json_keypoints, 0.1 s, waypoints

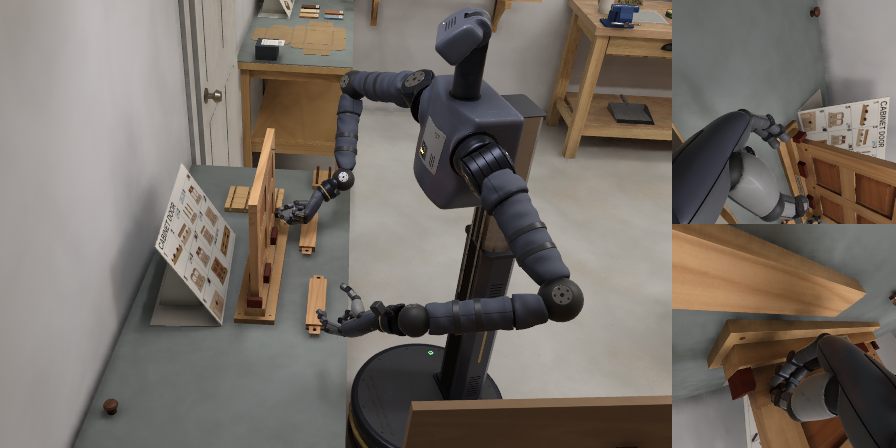R 459 -318 88, 97 -25 -4, 14 69 -71, 0, tips 15 41 124, 24 56 125, 6 52 125, -10 43 56, -22 42 51. L 434 270 212, 33 -94 4, -65 -20 74, 67, tips 15 -6 124, 24 -88 126, 6 -88 126, -10 -40 66, -22 -39 59. Base. Camera 759 1440 1268, -22 -80 -56, -97 23 5
{"right": {"points": [343.1, -288.0, 92.9, 457.8, -324.5, 94.8, 460.7, -310.7, 80.6], "thumb": [15.3, 40.5, 124.2], "index": [24.3, 56.3, 125.5], "middle": [5.9, 52.0, 124.9], "ring": [-10.1, 42.9, 55.8], "little": [-21.9, 41.6, 51.3]}, "left": {"points": [394.0, 382.7, 207.6, 405.6, 261.0, 244.1, 461.8, 278.1, 180.3], "thumb": [15.1, -6.0, 124.3], "index": [24.1, -87.7, 125.6], "middle": [6.0, -87.9, 125.7], "ring": [-9.7, -40.2, 65.6], "little": [-21.6, -39.0, 59.1]}, "base": [0.0, 0.0, 0.000]}

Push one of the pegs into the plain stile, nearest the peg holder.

{"right": {"points": [346.0, -288.8, 91.8, 460.7, -325.4, 94.7, 463.7, -311.7, 80.5], "thumb": [17.1, 46.6, 122.2], "index": [22.2, 48.1, 122.6], "middle": [6.2, 52.5, 124.7], "ring": [-10.3, 43.1, 55.4], "little": [-21.3, 40.8, 52.0]}, "left": {"points": [394.3, 382.7, 207.3, 405.6, 260.9, 244.1, 462.3, 278.2, 179.7], "thumb": [15.5, -5.0, 124.2], "middle": [5.9, -88.5, 125.5], "ring": [-9.8, -40.8, 64.6], "little": [-21.0, -38.9, 58.2]}}
